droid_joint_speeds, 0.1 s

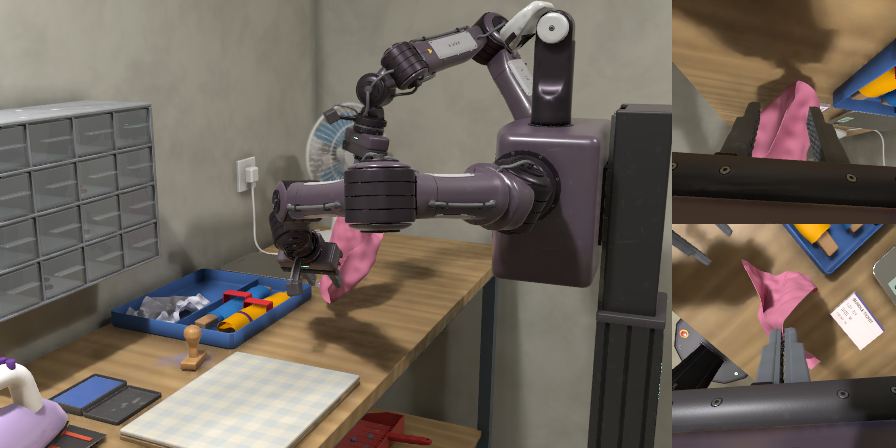R joints 147 18 -115 107 -63 40 -49, 442 -20 1086, 17 8 -98, 76 -65 8, 2. L joints 114 67 -122 115 -37 32 64, 451 127 932, 2 -73 -68, 100 6 -3, 43. Torso joints 648. Base. Camera -156 1450 1405, 39 -89 -24, -92 -40 -1

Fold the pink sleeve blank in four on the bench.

[0.01, 0.00, 0.01, 0.01, 0.00, 0.00, 0.01, 1.00, -0.32, -0.47, 0.07, -0.38, 0.24, 0.28, -0.07, 0.63, 0.000, 0.000, 0.000, 0.00]
